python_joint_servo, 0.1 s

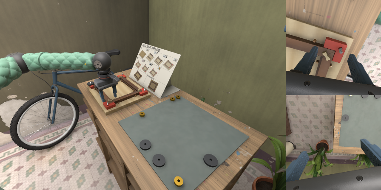R joints 126 60 -92 97 -67 116 -138, 678 -419 483, 0 0 -100, 0 100 0, 110. L joints 87 56 -84 122 -90 94 -36, 652 235 93, 0 1 -100, -98 19 0, 64. Torso joints 599. Base. Camera 284 -330 519, 64 55 -54, 64 -77 -3
right.servo_j([2.201, 1.045, -1.609, 1.699, -1.171, 2.018, -2.402])
right.gripper.move(0.110)
left.servo_j([1.517, 0.983, -1.469, 2.126, -1.579, 1.634, -0.624])
left.gripper.move(0.064)
torso.move(0.599)
base.move(0.000, 0.000, 0.000)

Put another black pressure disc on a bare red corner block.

right.servo_j([2.196, 1.051, -1.611, 1.709, -1.174, 2.011, -2.400])
left.servo_j([1.509, 0.870, -1.473, 2.149, -1.585, 1.631, -0.516])
torso.move(0.605)
